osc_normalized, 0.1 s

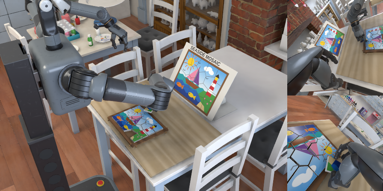R 480 25 782, 0 2 -100, -31 95 2, 21, tips 17 20 108, 26 71 110, 6 44 68, -13 40 60. L 475 352 1018, -1 0 -100, -71 70 0, 30, tips 16 -15 124, 26 -78 125, 6 -44 75, -13 -40 66. Base. Camera -150 -1223 1903, 35 73 -59, 88 -47 -6

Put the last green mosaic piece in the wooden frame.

[-0.113, -0.063, 0.000, 0.004, -0.002, 0.207, 0.87, 0.000, 0.000, 0.000, 0.000, 0.000, 0.000, 0.000, 0.000, -0.010, 0.000, 0.003, -0.007, 0.000, 0.000, 0.000, 0.000, 0.000, 0.000, 0.38, 0.000, 0.000, 0.000, 0.000, 0.000, 0.000, 0.000, 0.000, 0.000, 0.000, 0.000, 0.000, 0.000, 0.000, 0.000]
